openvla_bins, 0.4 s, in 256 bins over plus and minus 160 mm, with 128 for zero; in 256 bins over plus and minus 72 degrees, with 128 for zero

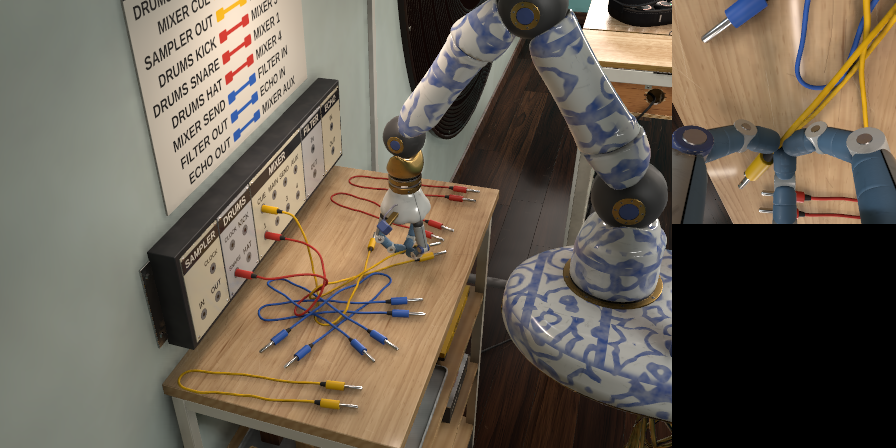R 135 54 1430, 7 82 57, -52 -46 72, 1, tips 0 -12 133, 7 4 133, -4 3 133. Base. Camera 896, -5 -83 -56

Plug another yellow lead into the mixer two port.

95 113 115 128 73 87 0 128 130 127 126 127 126 131 126 126 128 128 128
